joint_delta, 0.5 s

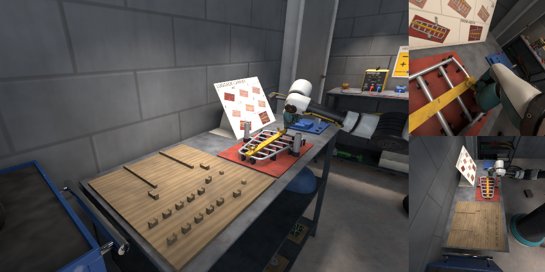R joints 34 54 69 12 -93 68, 419 -716 63, 0 0 -100, -2 -100 0, 0, tips 21 44 80, 17 51 125, 6 43 74, -10 41 66, -22 38 60. Torso joints 282. Base. Camera 585 263 393, 21 -91 -36, -98 -22 -2

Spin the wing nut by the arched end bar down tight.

R649420343378553431500t500500500i500495498m500500500r500500500l500500500 B500500500
